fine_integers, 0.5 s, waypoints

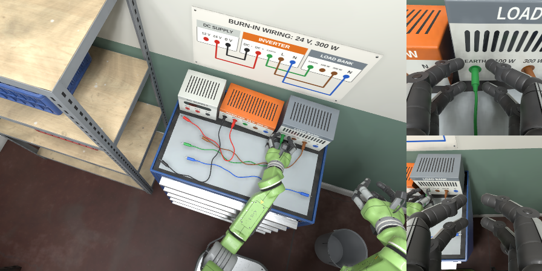R 508 -191 318, 76 0 -65, 0 -100 0, 18, tips 18 -17 146, 18 17 147, -18 17 146, -18 -17 147. L 693 43 58, 90 -7 -42, -8 -100 0, 27, tips 18 22 146, 18 -21 147, -18 -19 147, -18 20 147. Base. Camera 212 237 1141, 35 10 -93, 30 -95 1
50840,-19058,31776,28472,12,13198,1771,1844,-1666,14627,1842,1705,14682,-1842,1683,14649,-1842,-1689,14650,69289,4262,5811,26124,-1102,16629,2667,1836,2154,14601,1842,-2114,14683,-1842,-1927,14690,-1842,1962,14658,0,0,0

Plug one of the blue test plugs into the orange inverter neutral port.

50834,-19063,31774,28471,15,13186,1786,1843,-1658,14625,1842,1723,14689,-1842,1664,14706,-1842,-1665,14706,64819,6497,13078,26591,-562,16296,0,1836,369,14013,1842,514,13724,-1842,594,13735,-1842,-531,13710,-20,-4,-2
